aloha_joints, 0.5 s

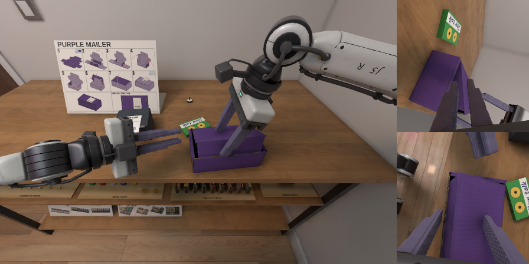R joints 97 29 -83 100 -81 83 -30, 458 -30 110, 8 28 -96, 97 18 13, 74. L joints 57 77 -74 138 -148 17 -25, 454 103 113, 63 -72 -30, 46 3 89, 17. Torso joints 282. Base. Head 6 43. Camera 153 8 417, 73 7 -68, 10 -99 0
[1.000, 1.341, -1.284, 2.402, -2.582, 0.292, -0.428, 0.13, 1.701, 0.514, -1.444, 1.751, -1.414, 1.444, -0.515, 0.58, 0.282, 0.000, 0.000, 0.000, 0.101, 0.749]

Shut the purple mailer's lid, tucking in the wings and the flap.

[1.001, 1.340, -1.284, 2.401, -2.582, 0.293, -0.427, 0.13, 1.664, 0.476, -1.459, 1.656, -1.345, 1.495, -0.552, 0.58, 0.282, 0.000, 0.000, 0.000, 0.101, 0.749]
